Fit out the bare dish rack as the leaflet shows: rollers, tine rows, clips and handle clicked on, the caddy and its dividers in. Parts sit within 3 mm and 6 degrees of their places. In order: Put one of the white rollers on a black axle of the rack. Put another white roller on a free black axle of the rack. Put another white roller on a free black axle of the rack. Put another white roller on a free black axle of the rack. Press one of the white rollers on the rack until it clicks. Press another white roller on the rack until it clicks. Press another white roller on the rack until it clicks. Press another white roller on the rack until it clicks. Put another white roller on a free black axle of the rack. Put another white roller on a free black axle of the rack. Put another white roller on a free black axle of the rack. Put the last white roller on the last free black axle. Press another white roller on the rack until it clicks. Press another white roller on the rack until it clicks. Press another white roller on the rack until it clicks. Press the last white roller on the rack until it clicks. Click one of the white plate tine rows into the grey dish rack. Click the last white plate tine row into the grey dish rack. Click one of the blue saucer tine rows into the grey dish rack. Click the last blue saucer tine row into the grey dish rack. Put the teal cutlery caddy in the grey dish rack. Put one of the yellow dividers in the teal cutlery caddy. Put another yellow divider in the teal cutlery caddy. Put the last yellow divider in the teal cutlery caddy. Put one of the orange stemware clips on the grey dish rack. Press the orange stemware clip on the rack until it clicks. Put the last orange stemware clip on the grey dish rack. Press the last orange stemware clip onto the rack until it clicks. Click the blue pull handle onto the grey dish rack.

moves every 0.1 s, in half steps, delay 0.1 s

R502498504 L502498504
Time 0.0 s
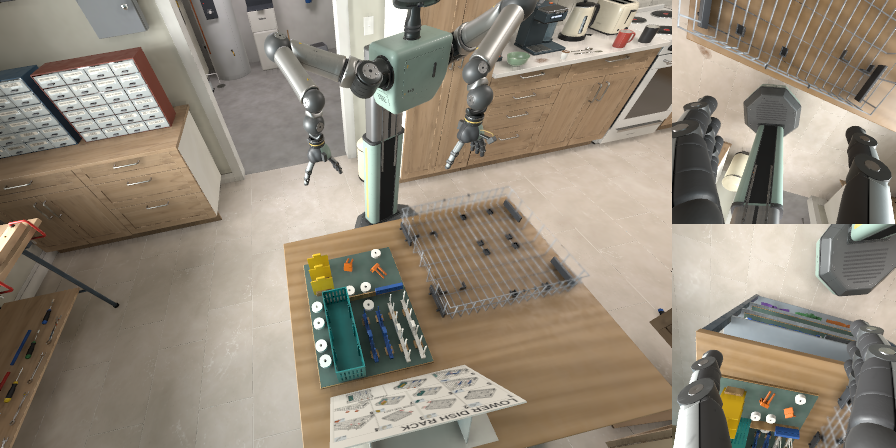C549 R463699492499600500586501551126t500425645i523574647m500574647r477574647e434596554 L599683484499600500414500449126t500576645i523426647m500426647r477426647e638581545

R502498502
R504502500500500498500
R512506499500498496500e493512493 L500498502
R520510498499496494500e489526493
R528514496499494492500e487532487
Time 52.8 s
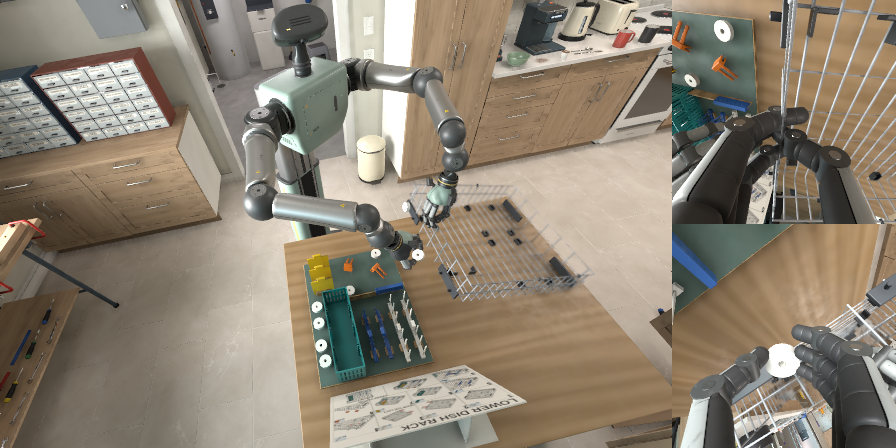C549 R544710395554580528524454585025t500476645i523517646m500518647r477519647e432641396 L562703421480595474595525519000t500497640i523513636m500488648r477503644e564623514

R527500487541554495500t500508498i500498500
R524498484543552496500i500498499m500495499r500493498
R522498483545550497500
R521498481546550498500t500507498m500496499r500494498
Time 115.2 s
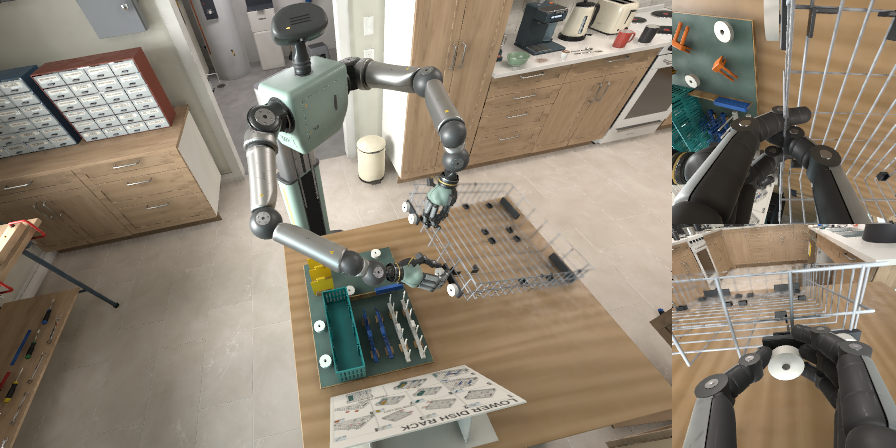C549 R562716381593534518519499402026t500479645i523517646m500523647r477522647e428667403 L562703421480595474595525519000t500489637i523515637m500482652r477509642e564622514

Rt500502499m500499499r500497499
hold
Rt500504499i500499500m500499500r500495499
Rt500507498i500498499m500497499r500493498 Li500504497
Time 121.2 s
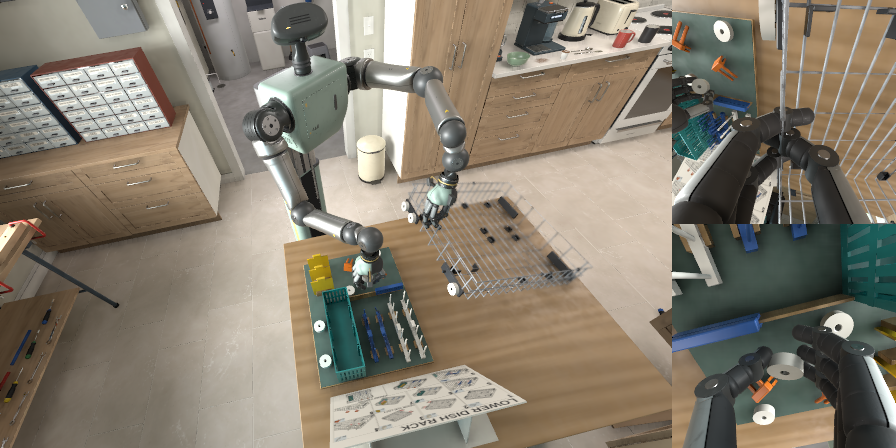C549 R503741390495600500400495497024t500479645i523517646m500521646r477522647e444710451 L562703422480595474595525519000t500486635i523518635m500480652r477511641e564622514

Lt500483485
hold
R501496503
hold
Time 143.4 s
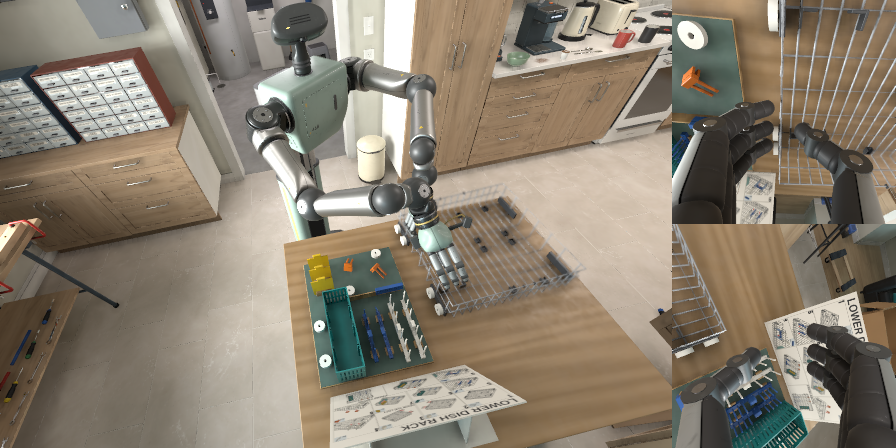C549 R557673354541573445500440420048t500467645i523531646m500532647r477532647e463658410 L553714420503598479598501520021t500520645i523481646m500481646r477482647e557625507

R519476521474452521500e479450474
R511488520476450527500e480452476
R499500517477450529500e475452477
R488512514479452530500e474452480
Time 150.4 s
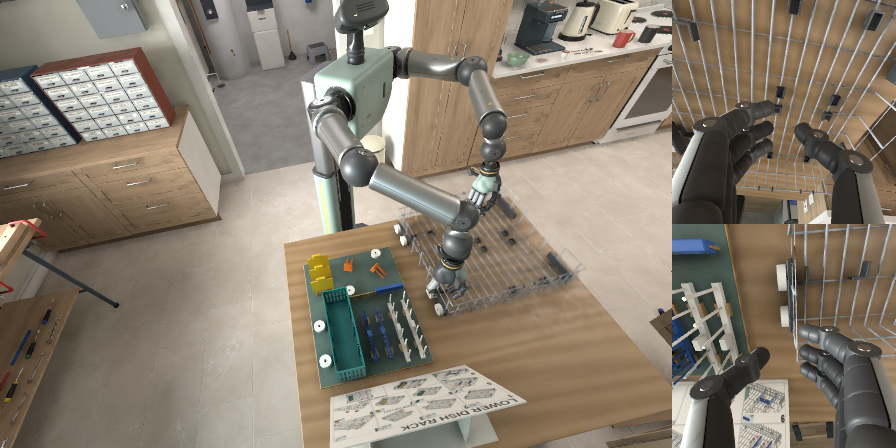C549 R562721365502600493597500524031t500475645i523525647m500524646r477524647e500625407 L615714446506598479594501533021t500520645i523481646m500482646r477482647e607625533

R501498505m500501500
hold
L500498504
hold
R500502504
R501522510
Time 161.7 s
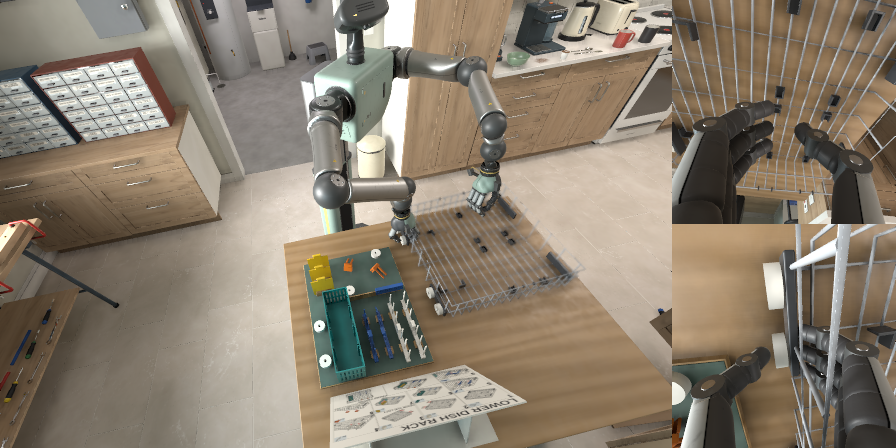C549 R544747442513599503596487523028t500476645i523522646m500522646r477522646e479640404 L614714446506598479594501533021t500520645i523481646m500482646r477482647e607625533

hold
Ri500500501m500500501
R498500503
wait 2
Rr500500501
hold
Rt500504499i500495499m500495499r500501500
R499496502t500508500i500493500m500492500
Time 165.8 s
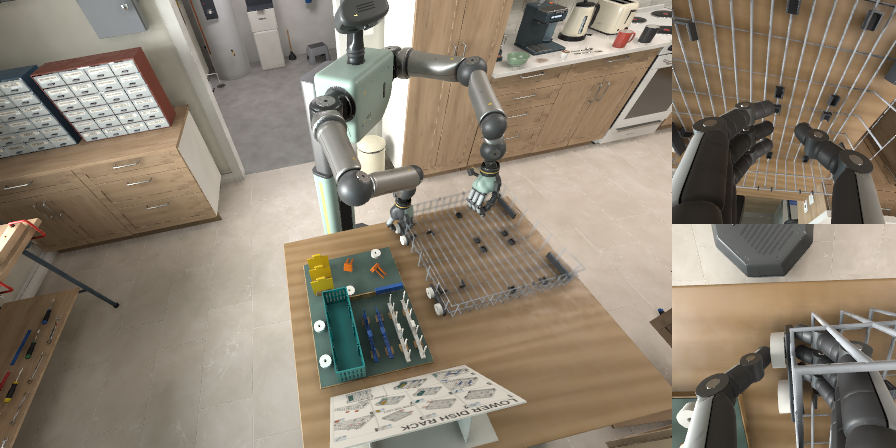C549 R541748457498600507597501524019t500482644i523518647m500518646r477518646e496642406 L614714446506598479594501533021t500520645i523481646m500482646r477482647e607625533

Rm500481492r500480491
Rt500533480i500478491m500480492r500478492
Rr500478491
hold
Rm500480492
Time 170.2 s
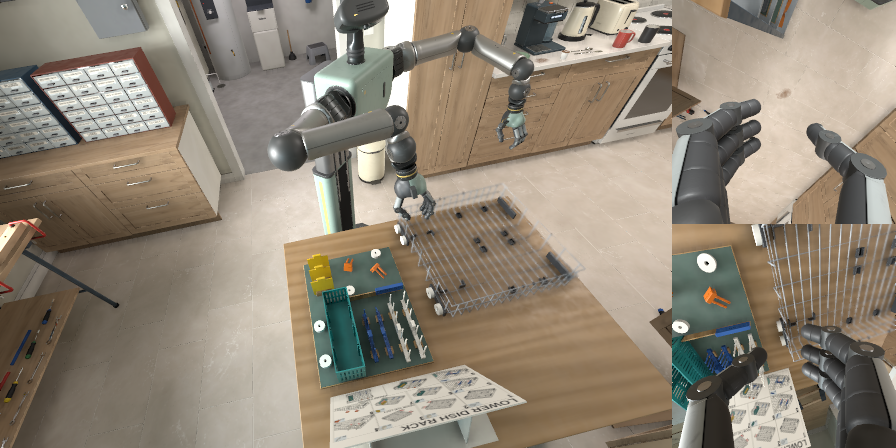C549 R544680413524596484597478513034t500473644i523526646m500525646r477526646e456609409 L676714550510599492439513578047t500533645i523468646m500468647r477468647e624624612

L515498530500486500500
hold
hold
L498498499500500500500
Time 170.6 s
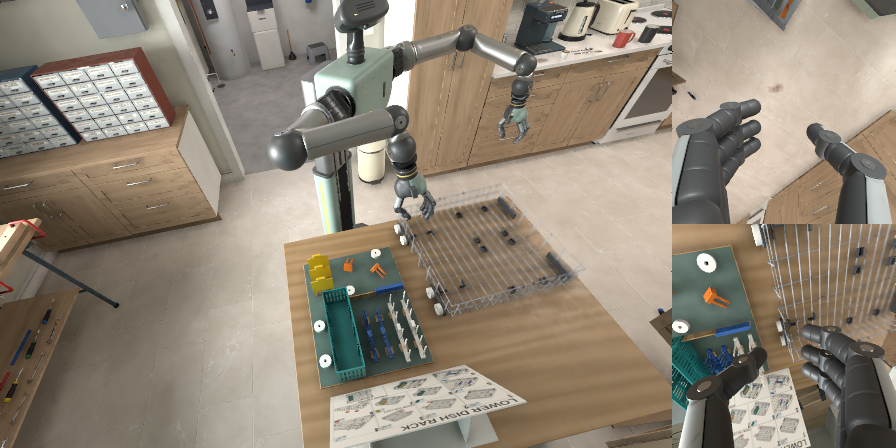C549 R544680413524596484597478513034t500473644i523526646m500525646r477526646e456609409 L680714556510599493432512572047t500533645i523468646m500468647r477468647e624625613

L497498501
hold
hold
B499499499
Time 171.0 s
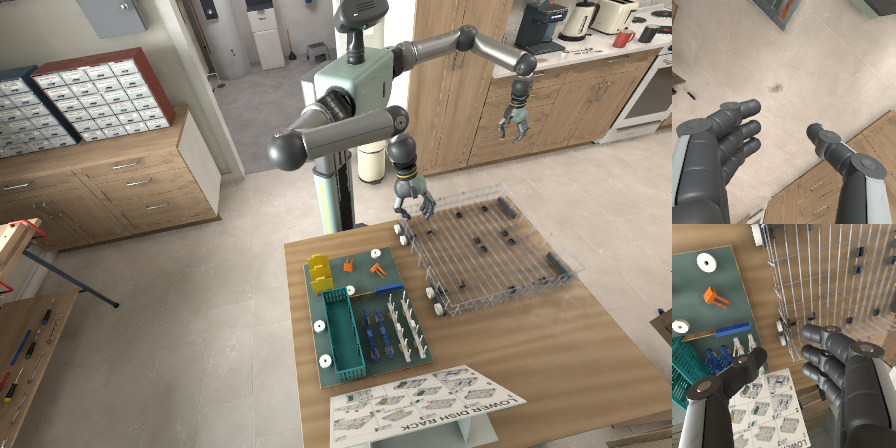C549 R544680413524596484597478513034t500473644i523526646m500525646r477526646e456609409 L680714556510599493432512572047t500533645i523468646m500468647r477468647e624625613

B494494494
B486487486
B479479478
B472473471
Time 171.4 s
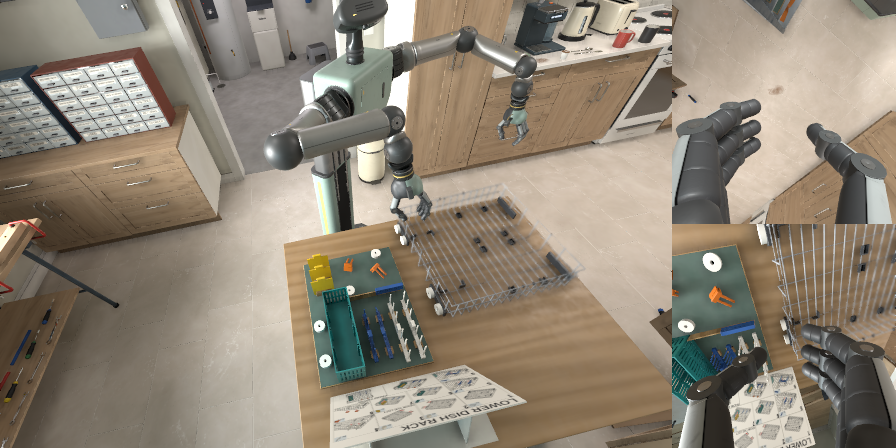C549 R536680411523596483597479510034t500473644i523526646m500525646r477526646e443609409 L676715550509599492434512574047t500533645i523468646m500468647r477468647e619625608

B465467465
B460462460
B457459456
B453456452
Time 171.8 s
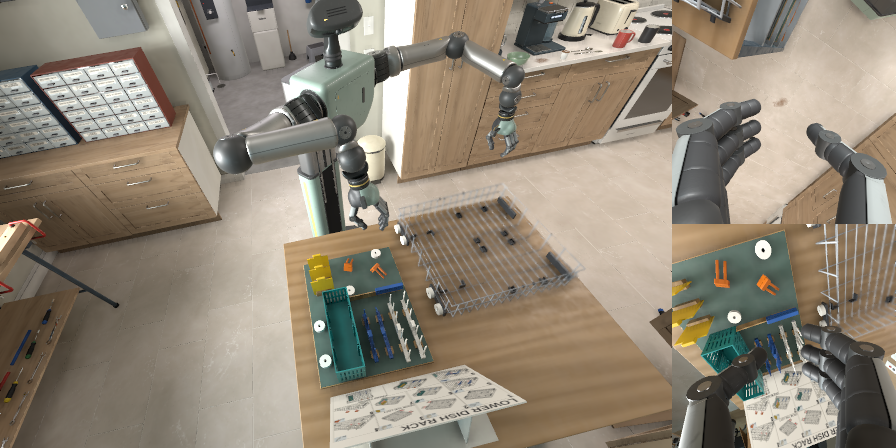C549 R498680403521596481598478500034t500473644i523526646m500525646r477526646e404609412 L652714526509599491443512581047t500533645i523468646m500468647r477468647e602625589

B450454449
B450454449
B450454449
B452455451
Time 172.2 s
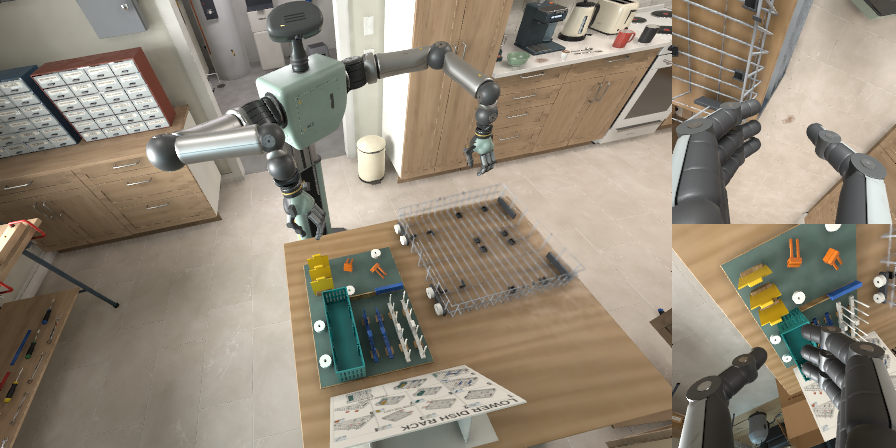C549 R447680400518596478596478485034t500473644i523526646m500525646r477526646e355609424 L618714498508599490456512589047t500533645i523468646m500468647r477468647e578625568

B455457454
B459462458
B463466463
B469471469
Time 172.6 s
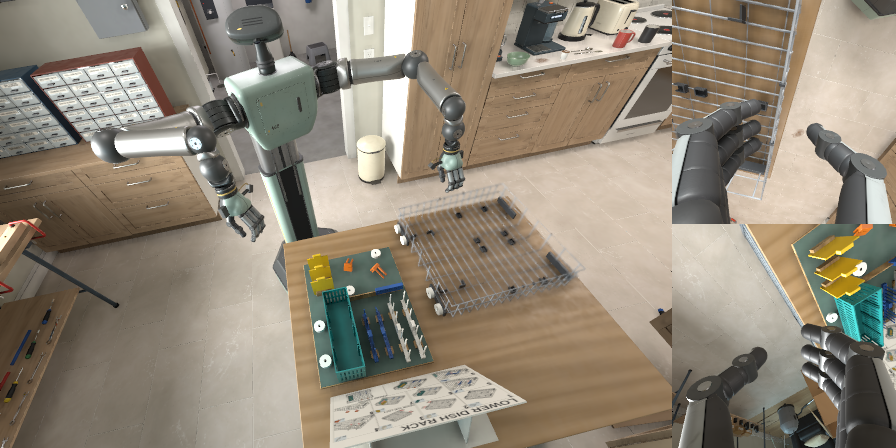C549 R400680404515596476593478472034t500473644i523526646m500525646r477526646e315609439 L583713478507599489468512594047t500533645i523468646m500468647r477468647e554625553

L504500504 B477477475
B483483482
B490490490
B497495495
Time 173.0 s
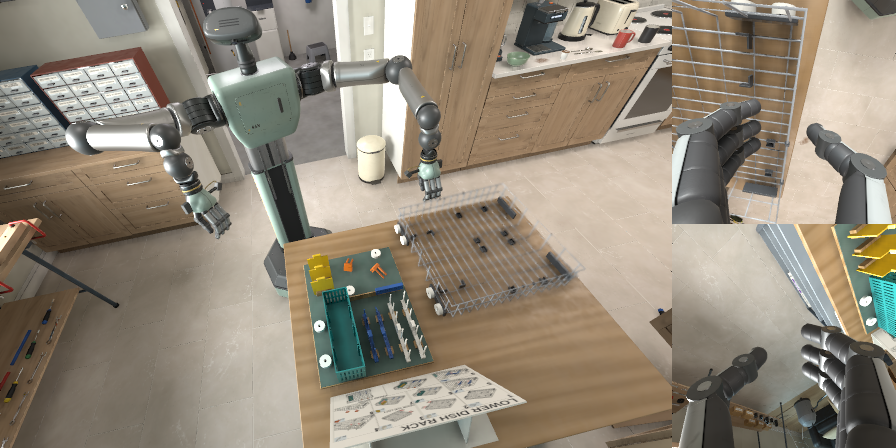C549 R378680409514596475591478466034t500473644i523526646m500525646r477526646e299609447 L565713470506599489475512596047t500533645i523468646m500468647r477468647e543625547

B501490493
B502478486
B502464478
B501453472
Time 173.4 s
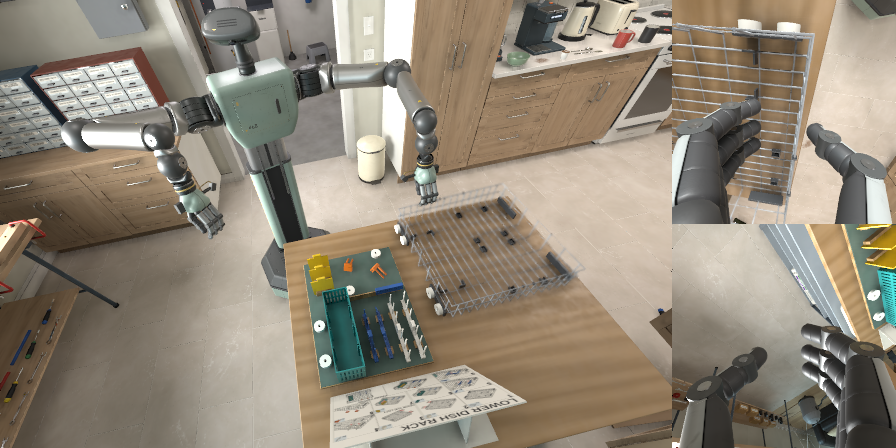C549 R371679407512596474590479463034t500473644i523526646m500525646r477526646e287609447 L560715462504599488477512597047t500533645i523468646m500468647r477468647e536625537

B501443466
B501439463
B502439463
B502442464
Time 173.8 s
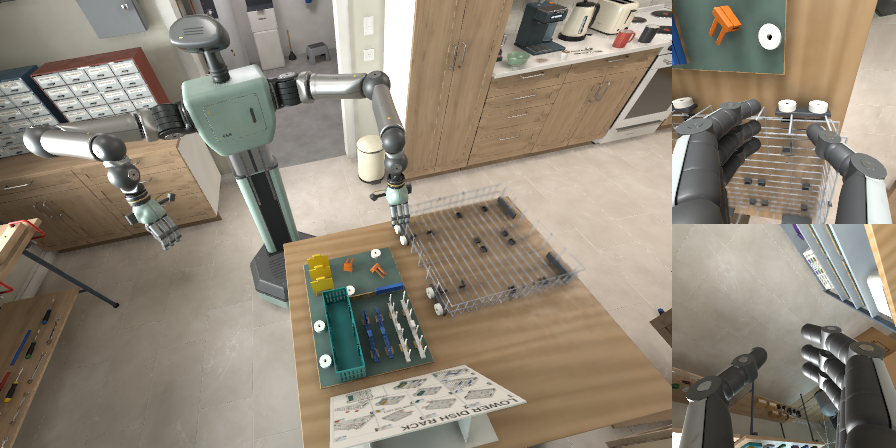C549 R335680399511596473586478455034t500473644i523526646m500525646r477526646e262610448 L529713437504599488487512598047t500533645i523468646m500468647r477468647e517625517

B501447467
B501457473
B501468480
B501480487
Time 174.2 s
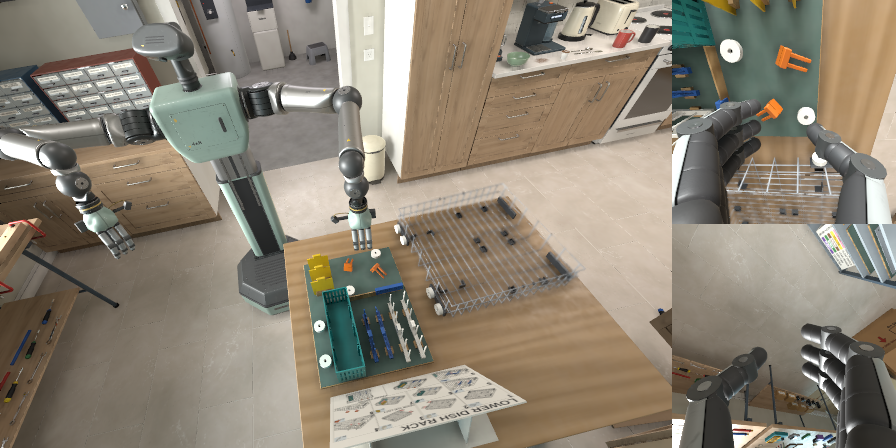C549 R298680395508596473581478446034t500473644i523526646m500525646r477526646e228609451 L494713412503599488497512599047t500533645i523468646m500468647r477468647e490625492

B502492494
B507497495
B516496491
B527491484
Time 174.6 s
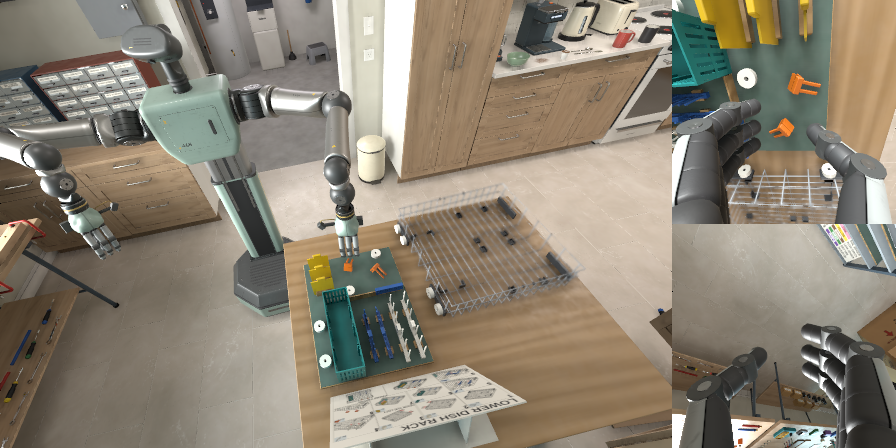C549 R293679394507596472580478444034t500473644i523526646m500525646r477526646e224609449 L489714407502599487499513599047t500533645i523468646m500468647r477468647e486625485

B537487478
B544484473
B548483471
B549482470
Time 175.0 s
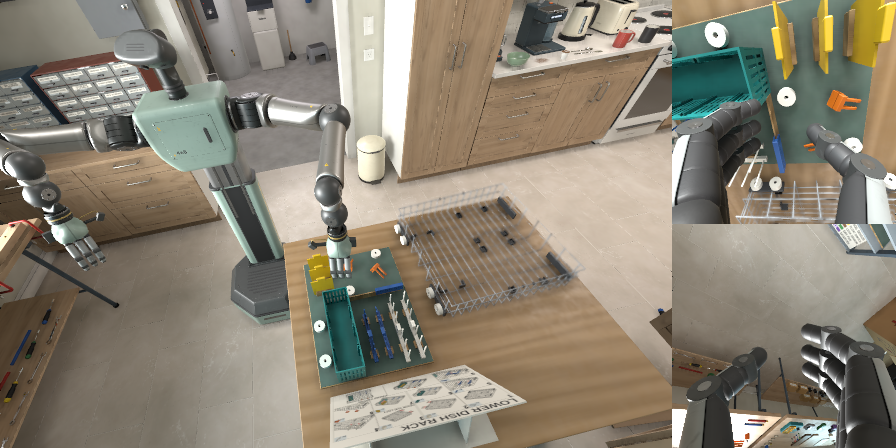C549 R283680382505596472576478439034t500473644i523526646m500525646r477526646e219609443 L480714383502599488505512599047t500533645i523468646m500468647r477468647e482625463

B550482469
B546484471
B542486474
B536488477
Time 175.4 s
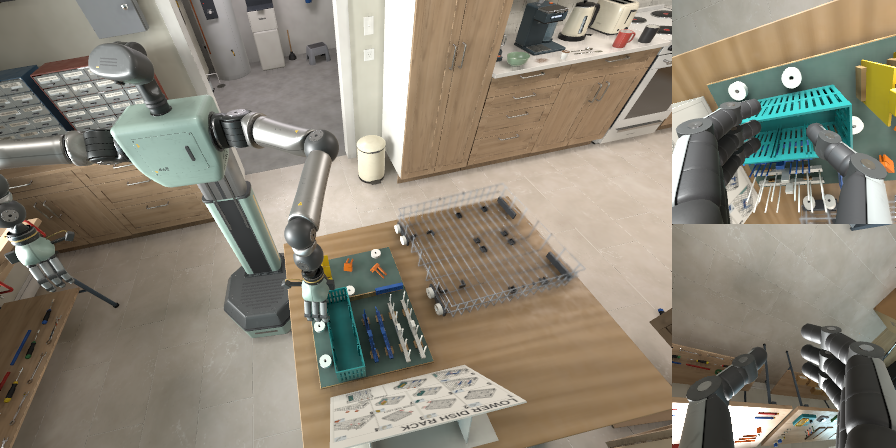C549 R267680366503596472571478433034t500473644i523526646m500525646r477526646e209609433 L463714349501599488514512598047t500533645i523468646m500468647r477468647e474625430

B528490483
B518494489
hold
hold
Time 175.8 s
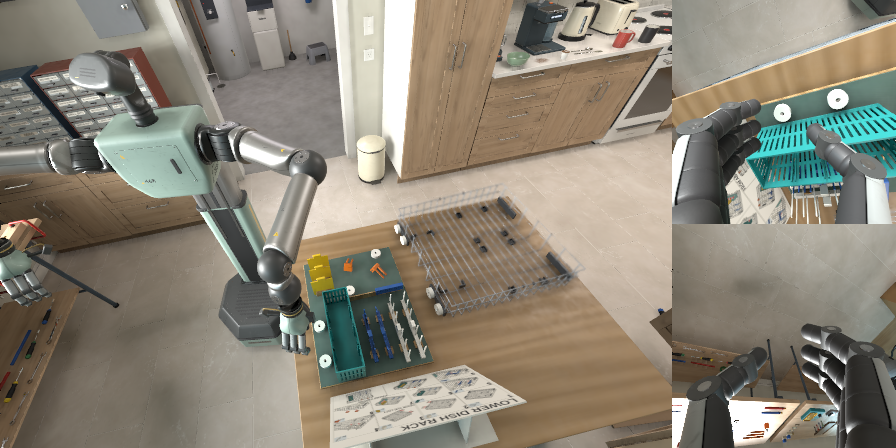C549 R256680357501596472567478429034t500473644i523526646m500525646r477526646e202609428 L451714329500599488520512597047t500533645i523468646m500468647r477468647e467625410

hold
hold
hold
hold
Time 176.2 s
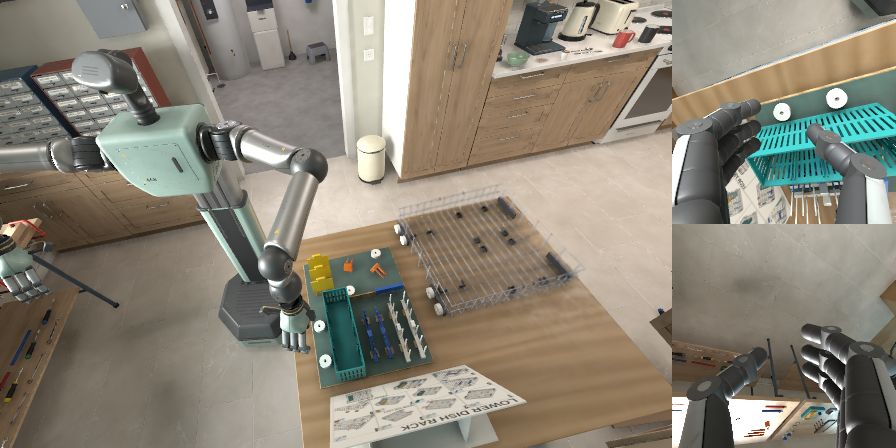C549 R258679359501596471567478429034t500473644i523526646m500525646r477526646e202609428 L453713331500599487519513597047t500533645i523468646m500468647r477468647e467625410

hold
hold
hold
hold
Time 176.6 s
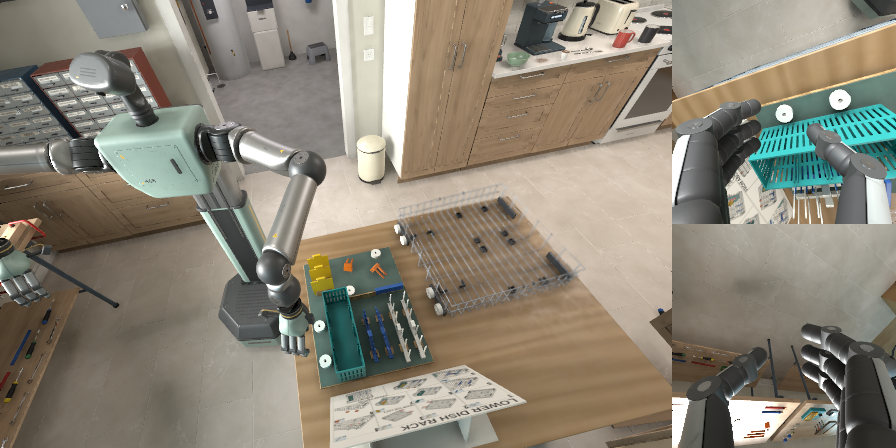C549 R257680357501596471567478429034t500473644i523526646m500525646r477526646e202609427 L452714330500599488520512597047t500533645i523468646m500468647r477468647e467625410

E502500
E517499
E544497
E578494
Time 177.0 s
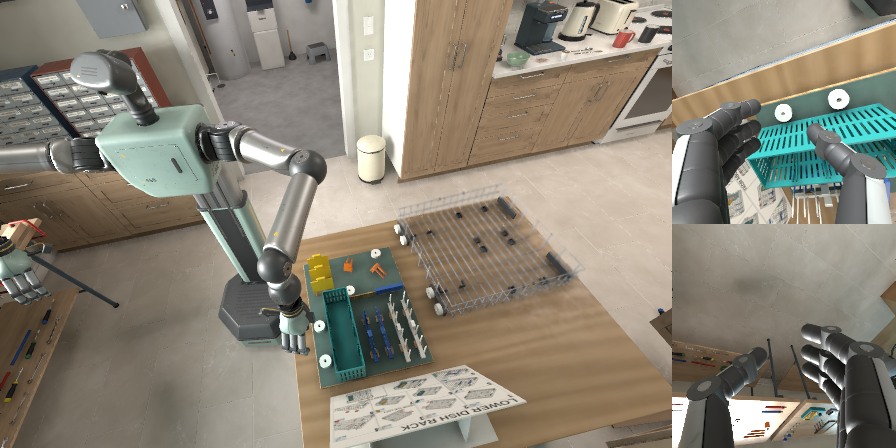C549 R257680358501596471567478429034t500473644i523526646m500525646r477526646e202609427 L452714330500599488519512597047t500533645i523468646m500468647r477468647e467625410

E609492
E629491
E637490
E629491
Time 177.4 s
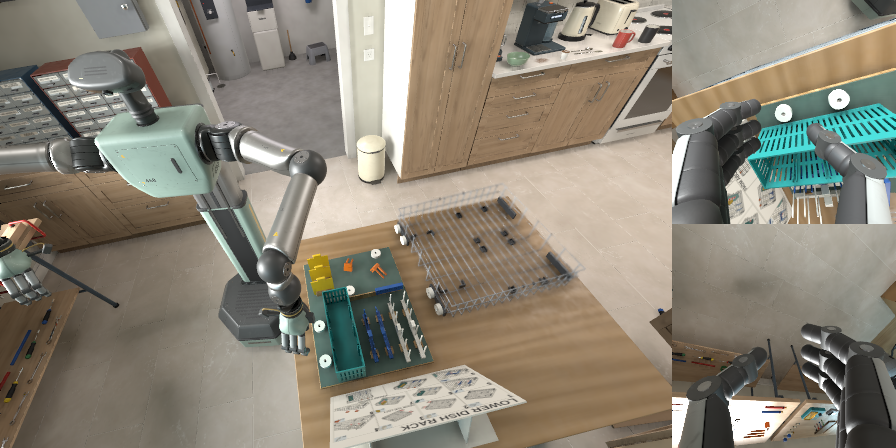C549 R257680358501596471567478429034t500473644i523526646m500525646r477526646e202609427 L452714330500599488519512597047t500533645i523468646m500468647r477468647e467625410

E609492
E576495
hold
hold
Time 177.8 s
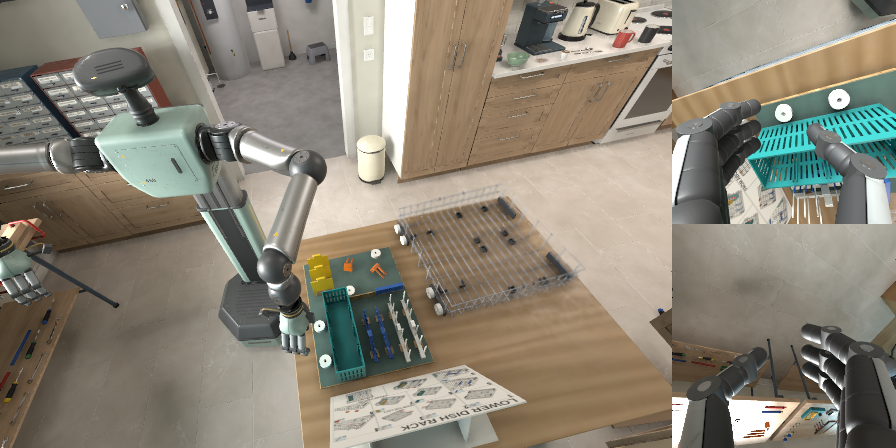C549 R257680358501596471567478429034t500473644i523526646m500525646r477526646e202609427 L452714330500599488519512597047t500533645i523468646m500468647r477468647e467625410

hold
hold
hold
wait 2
L512522489502498501500
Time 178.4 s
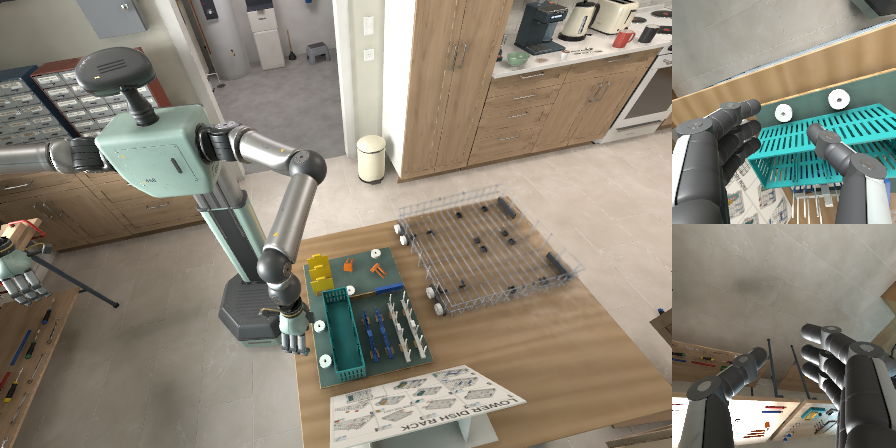C549 R257680358501596471567478429034t500473644i523526646m500525646r477526646e202609427 L452714330500599488519512597047t500533645i523468646m500468647r477468647e467625410

L526548474504496500500
L538572462507496500500
L542580456508494503500
L542574460506494502500
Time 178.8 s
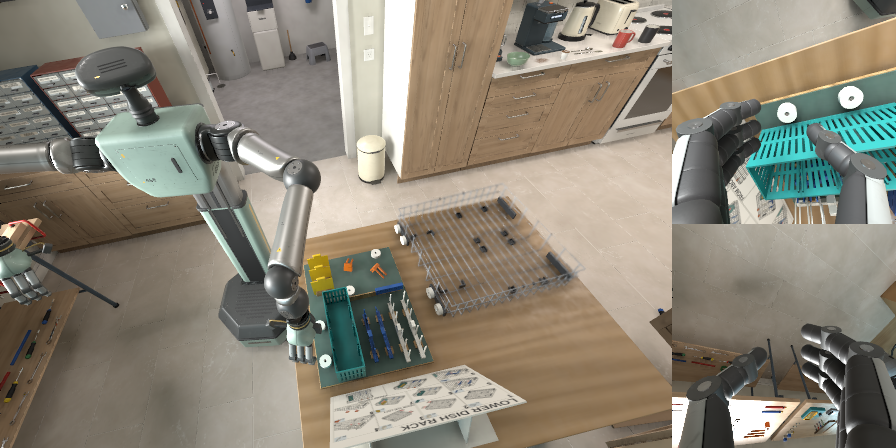C549 R257680358501596471567478429034t500473644i523526646m500525646r477526646e202609427 L458726324499600492517508598047t500533645i523468646m500468647r477468647e457633398

L533556471504496500500
L519528486
hold
L500496504
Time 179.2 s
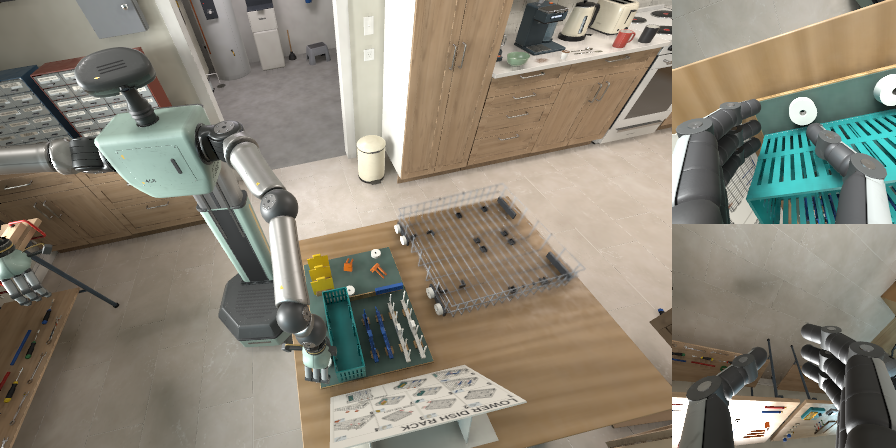C549 R257680357501596471567478429034t500473644i523526646m500525646r477526646e202609427 L464736318498600495514505599047t500533645i523468646m500468647r477468647e445640390

hold
hold
hold
L496500502
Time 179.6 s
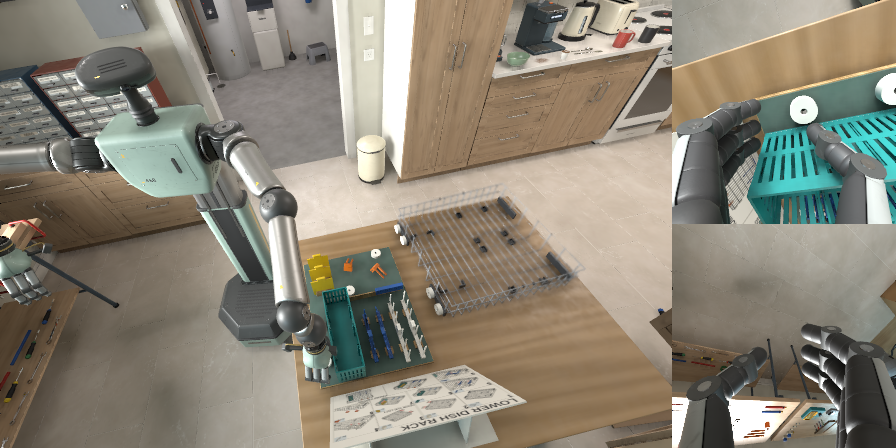C549 R257680358501596471567478429034t500473644i523526646m500525646r477526646e202609427 L464736318499600495514505599047t500533645i523468646m500468647r477468647e446640390

L496500502
hold
hold
hold
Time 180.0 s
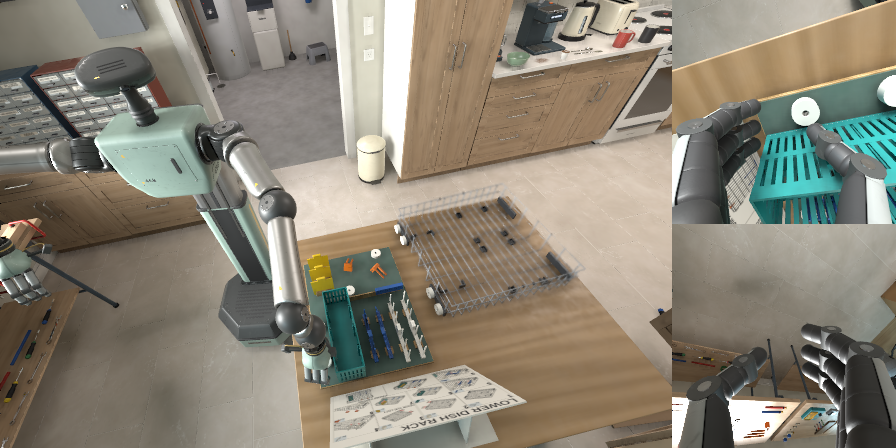C549 R257680358501596471567478429034t500473644i523526646m500525646r477526646e202609427 L464736318499600495514505599047t500533645i523468646m500468647r477468647e445640390

L497518498
L494538494
L495540497
L497532501e473528490
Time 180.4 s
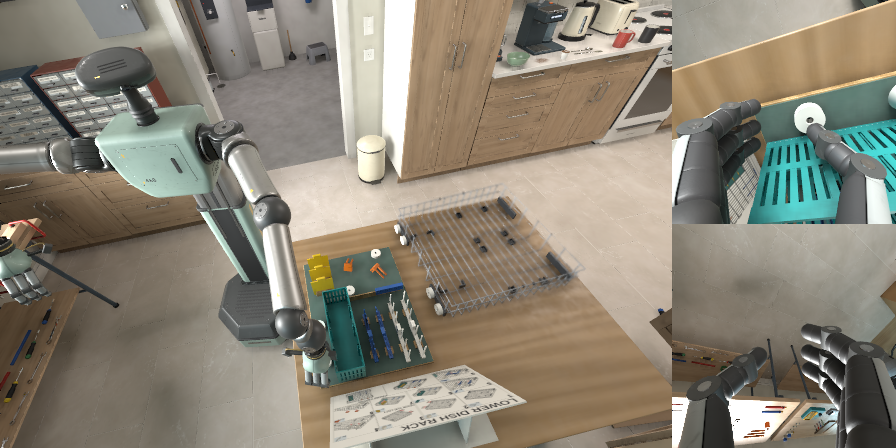C549 R257680358501596471567478429034t500473644i523526646m500525646r477526646e202609427 L463743316499600495514505599047t500533645i523468646m500468647r477468647e439646387

L500518504498498499500e486518496
Le494508498
L492506509t500501500
L485506509
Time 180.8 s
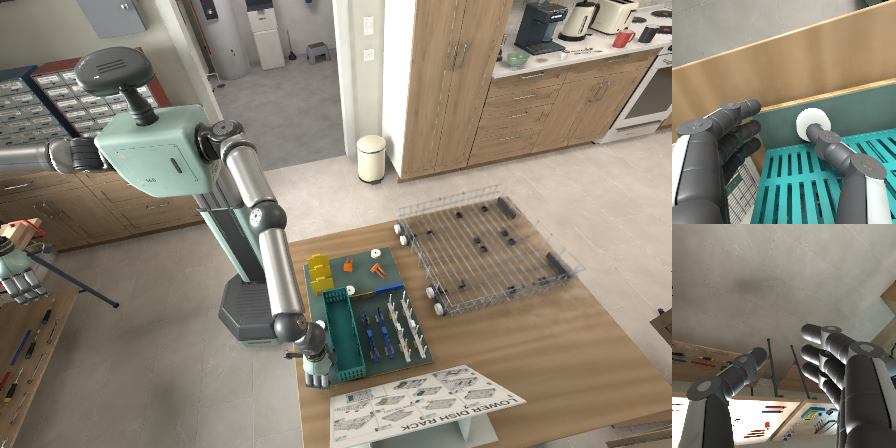C549 R257680358501596471567478429034t500473644i523526646m500525646r477526646e202609427 L463744317499600495513505599046t500532644i523468646m500468647r477468647e439647387

L479504510
L477504509t500503501
L486504508
L494500506t500504501
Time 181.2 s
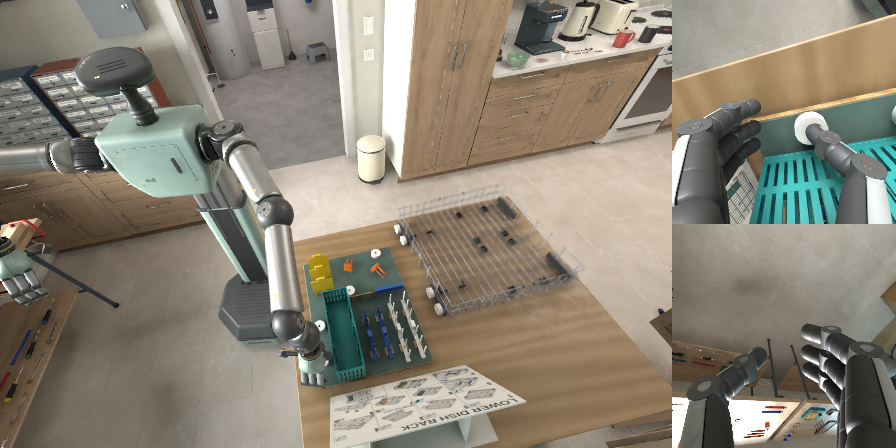C549 R257680358501596471567478429034t500473644i523526646m500525646r477526646e202609427 L459744318499600495513505599046t500532644i523468646m500468647r477468647e443645389

L500490504
L501476503t500503501
L501464503t500501500
L500462504t500499500
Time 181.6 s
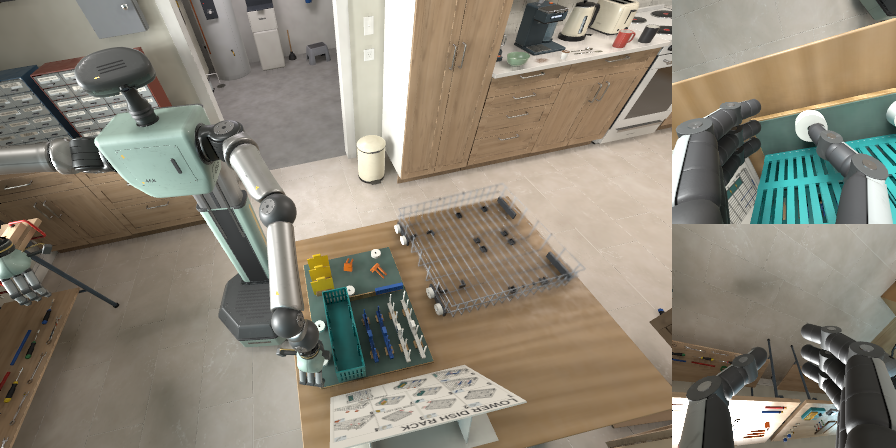C549 R257680358501596471567478429034t500473644i523526646m500525646r477526646e202609427 L459740317499600495513505599049t500535645i523468646m500468647r477468647e445642390

L498476506
hold
hold
hold
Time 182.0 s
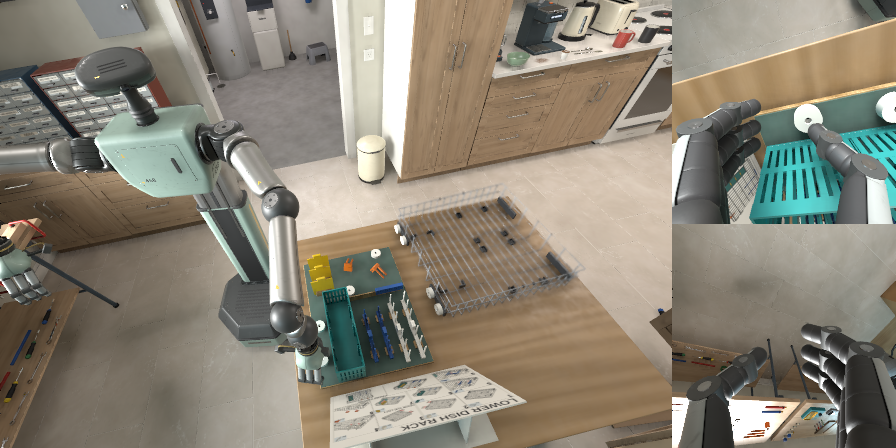C549 R257680358501596471567478429034t500473644i523526646m500525646r477526646e202609427 L459738318499600495513505599049t500535645i523468646m500468647r477468647e447640391

L500498512500490500500
L498494522500478500500
L496492528500468500500
L497494531500464500500
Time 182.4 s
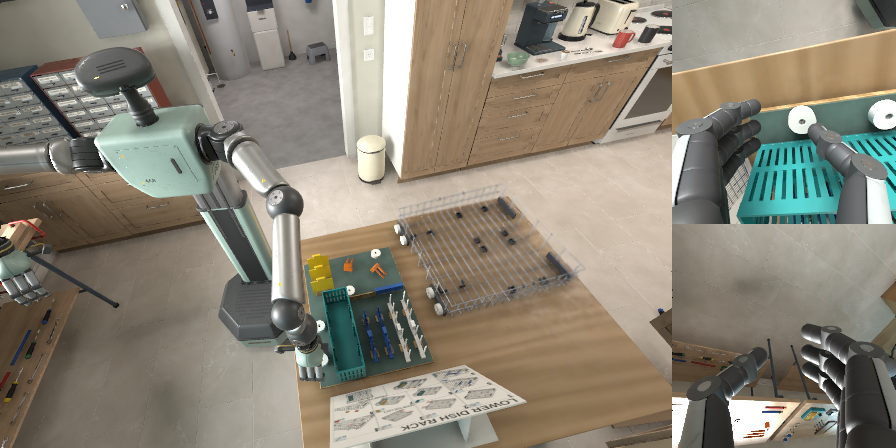C549 R257680358501596471567478429034t500473644i523526646m500525646r477526646e202609427 L459737320500600495502505600049t500534645i523468646m500468647r477468647e450640393

L498496529500466500500
L498496522500472500500
L497496512500486500500
L498498506500496500500
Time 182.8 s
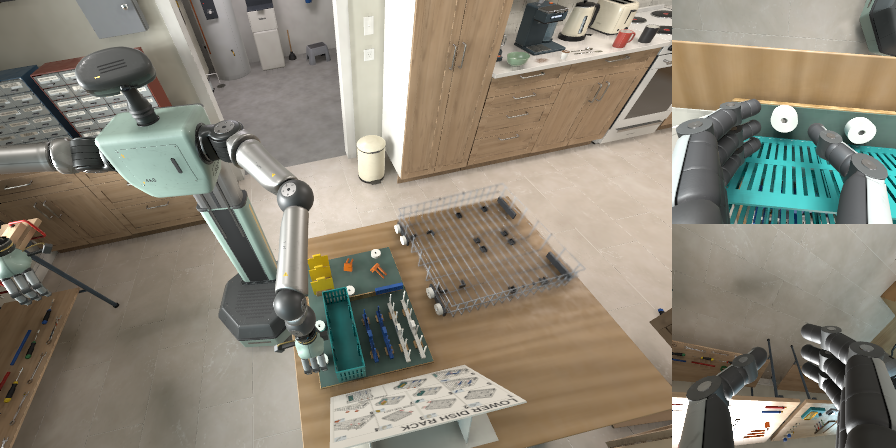C549 R257680358501596471567478429034t500473644i523526646m500525646r477526646e202609427 L458736325501600495479505598049t500534645i523468646m500468647r477468647e457640399

hold
hold
hold
L503522502
L504548500
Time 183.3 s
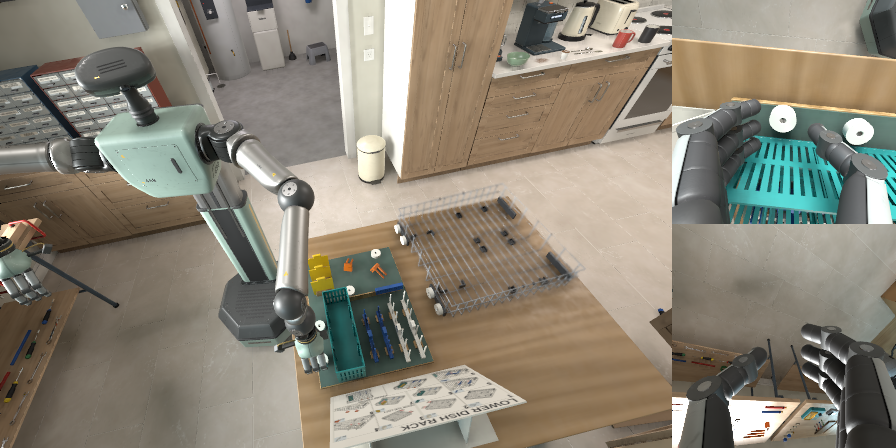C549 R257680358501596471567478429034t500473644i523526646m500525646r477526646e202609427 L459738325501600495479505598049t500534645i523468646m500468647r477468647e456641398

L502554501
L502542501
L499522502
hold
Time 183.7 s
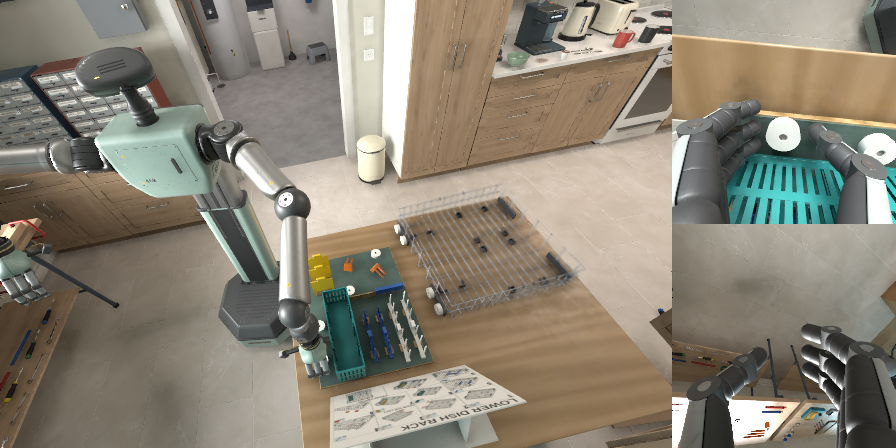C549 R257680358501596471567478429034t500473644i523526646m500525646r477526646e202609427 L459748325501600495479505598048t500534645i523468646m500468647r477468647e453646396

hold
hold
hold
hold
hold
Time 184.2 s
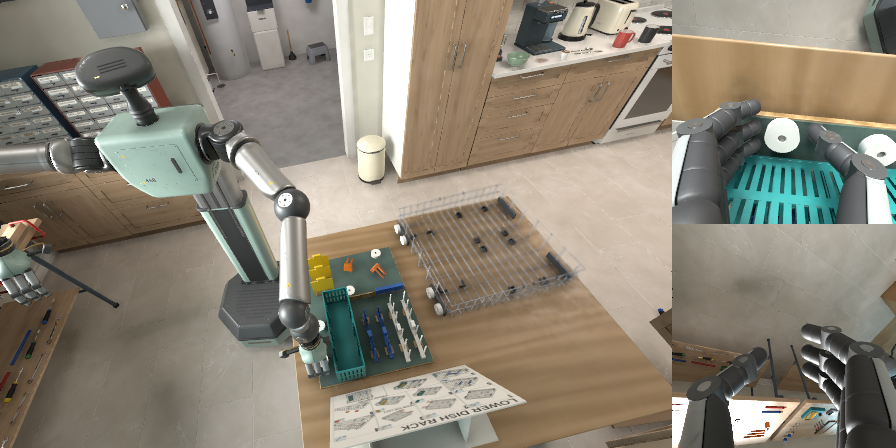C549 R257680358501596471567478429034t500473644i523526646m500525646r477526646e202609427 L459748325501600495479505598048t500534645i523468646m500468647r477468647e453646396

hold
Lt500499500i500501500m500501500r500502500
L499498502t500495500i500505500m500505500r500505500
Lt500492500i500508500m500508500r500509500
L499500502t500489500i500511500m500511500r500511500
Lt500495499i500502500m500502500r500503499
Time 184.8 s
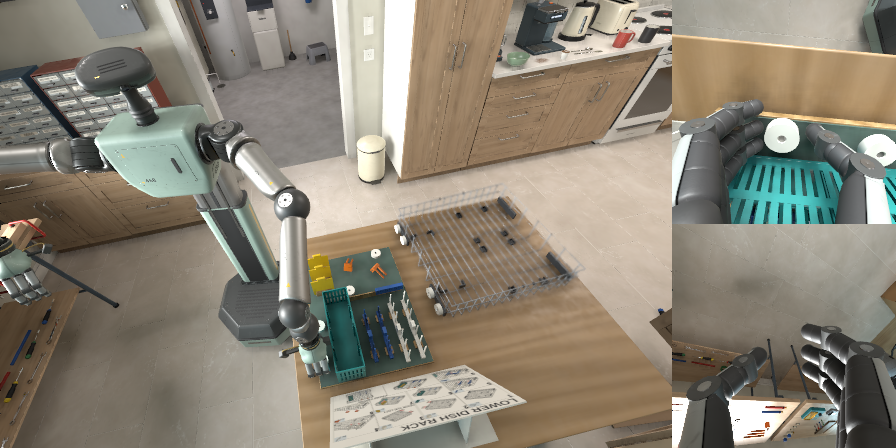C549 R257680358501596471567478429034t500473644i523526646m500525646r477526646e202609427 L459748325501600495479505598039t500530645i523474646m500474647r477474647e453646397

Lt500481495i500508498m500508498r500509498
Lt500468486i500516495m500516495r500516495
Lt500463479i500521492m500521492r500521492
L501498503t500472486i500513496m500519494r500519494
